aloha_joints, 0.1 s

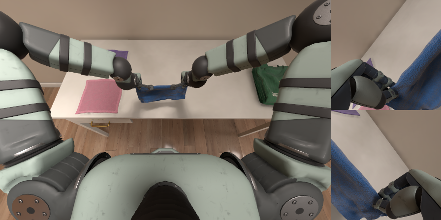R joints 127 14 41 120 43 22 3, 489 -94 1027, 0 1 -100, 100 6 0, 0, tips 14 30 105, 18 42 105, 3 41 106, -11 38 102. L joints 125 22 46 123 53 24 6, 478 134 1028, -1 1 -100, -100 -5 1, 0, tips 14 -31 104, 19 -43 106, 3 -40 106, -11 -38 102. Torso joints 837. Base. Head 0 66. Camera 113 0 1547, 41 0 -91, 0 -100 0
[2.174, 0.386, 0.800, 2.149, 0.934, 0.426, 0.106, 0.00, 0.014, -0.031, 0.104, 0.019, -0.043, 0.106, 0.003, -0.040, 0.106, -0.011, -0.038, 0.102, 2.214, 0.253, 0.722, 2.087, 0.747, 0.391, 0.050, 0.00, 0.014, 0.030, 0.105, 0.018, 0.042, 0.105, 0.003, 0.041, 0.106, -0.011, 0.038, 0.102, 0.837, 0.000, 0.000, 0.000, -0.001, 1.150]

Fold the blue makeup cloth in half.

[2.089, 0.359, 0.767, 2.148, 0.909, 0.519, 0.126, 0.00, 0.017, -0.062, 0.088, 0.015, -0.021, 0.094, 0.004, -0.030, 0.099, -0.011, -0.038, 0.102, 2.127, 0.229, 0.697, 2.086, 0.730, 0.481, 0.062, 0.00, 0.017, 0.063, 0.086, 0.015, 0.020, 0.094, 0.005, 0.030, 0.100, -0.011, 0.038, 0.102, 0.838, -0.001, 0.000, 0.000, -0.001, 1.150]
